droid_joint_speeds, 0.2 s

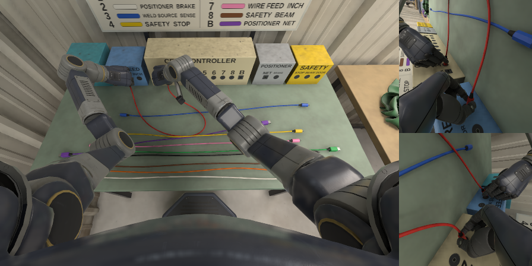R joints -21 52 -27 44 25 -48 -71, 643 144 57, 66 -12 -74, -2 98 -17, 1, tips 17 35 124, 16 58 126, 7 45 63, -10 43 56, -22 42 51. L joints 14 44 22 57 29 -86 -138, 641 326 56, 66 12 -74, 0 99 17, 0, tips 25 -38 122, 16 -59 125, 7 -45 63, -10 -43 56, -22 -41 51. Torso joints 620. Base. Head 0 63. Camera 91 1 621, 45 0 -89, 0 -100 0

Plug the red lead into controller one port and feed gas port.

[0.01, -0.01, 0.00, 0.02, 0.00, -0.01, 0.00, 1.00, 0.000, 0.000, 0.000, 0.000, 0.000, 0.000, 0.000, 0.000, 0.000, 0.000, 0.000, 0.000, 0.000, 0.000, 0.000, 0.00, -0.01, 0.00, 0.02, 0.00, -0.01, 0.00, 1.00, 0.000, 0.000, 0.000, 0.000, 0.000, 0.000, 0.000, 0.000, 0.000, 0.000, 0.000, 0.000, 0.000, 0.000, 0.000, 0.000, 0.000, 0.000, 0.00, 0.00, 0.00]
